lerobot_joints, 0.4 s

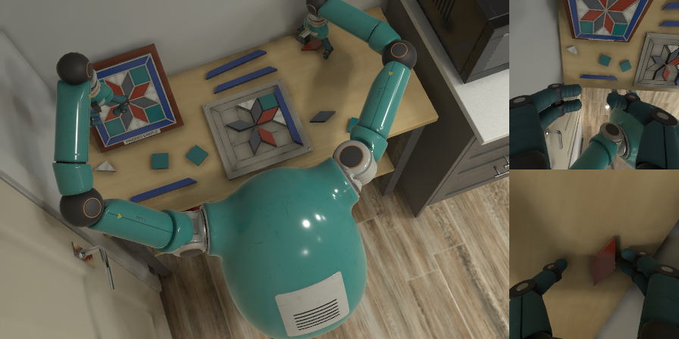R joints 116 77 -83 82 100 -86 8, 595 -332 20, 0 0 -100, 92 39 0, 79, tips 0 -49 145, 12 47 146, -12 47 146. L joints 30 144 27 80 -38 112 -66, 395 330 368, 0 0 -100, 0 -100 0, 32, tips 0 25 129, 12 -24 131, -12 -24 131. Torso joints 326. Base. Camera -371 125 1649, 36 -7 -93, -34 -94 -6
{"right_j1.pos": 115.6, "right_j2.pos": 76.5, "right_j3.pos": -82.8, "right_j4.pos": 81.7, "right_j5.pos": 100.2, "right_j6.pos": -85.5, "right_j7.pos": 8.1, "right_grip.pos": 63, "right_thumb_x.pos": 0.0, "right_thumb_y.pos": -48.6, "right_thumb_z.pos": 145.0, "right_index_x.pos": 11.5, "right_index_y.pos": 47.3, "right_index_z.pos": 146.4, "right_middle_x.pos": -11.5, "right_middle_y.pos": 47.5, "right_middle_z.pos": 146.3, "left_j1.pos": 30.0, "left_j2.pos": 144.3, "left_j3.pos": 27.4, "left_j4.pos": 80.2, "left_j5.pos": -37.8, "left_j6.pos": 111.9, "left_j7.pos": -65.8, "left_grip.pos": 26, "left_thumb_x.pos": 0.0, "left_thumb_y.pos": 25.3, "left_thumb_z.pos": 129.4, "left_index_x.pos": 11.5, "left_index_y.pos": -24.0, "left_index_z.pos": 130.7, "left_middle_x.pos": -11.5, "left_middle_y.pos": -24.0, "left_middle_z.pos": 130.7, "t1.pos": 325.7, "forward.pos": 0.0, "left.pos": 0.0, "turn_left.pos": 0.0}

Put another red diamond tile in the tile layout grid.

{"right_j1.pos": 115.8, "right_j2.pos": 75.0, "right_j3.pos": -82.7, "right_j4.pos": 79.8, "right_j5.pos": 100.1, "right_j6.pos": -85.8, "right_j7.pos": 7.8, "right_grip.pos": 38, "right_thumb_x.pos": 0.0, "right_thumb_y.pos": -32.3, "right_thumb_z.pos": 134.5, "right_index_x.pos": 11.5, "right_index_y.pos": 34.7, "right_index_z.pos": 137.9, "right_middle_x.pos": -11.5, "right_middle_y.pos": 34.4, "right_middle_z.pos": 137.7, "left_j1.pos": 30.0, "left_j2.pos": 144.3, "left_j3.pos": 27.4, "left_j4.pos": 80.2, "left_j5.pos": -37.8, "left_j6.pos": 111.9, "left_j7.pos": -65.8, "left_grip.pos": 25, "left_thumb_x.pos": 0.0, "left_thumb_y.pos": 25.3, "left_thumb_z.pos": 129.6, "left_index_x.pos": 11.5, "left_index_y.pos": -23.9, "left_index_z.pos": 130.8, "left_middle_x.pos": -11.5, "left_middle_y.pos": -23.9, "left_middle_z.pos": 130.8, "t1.pos": 325.7, "forward.pos": 0.0, "left.pos": 0.0, "turn_left.pos": 0.0}
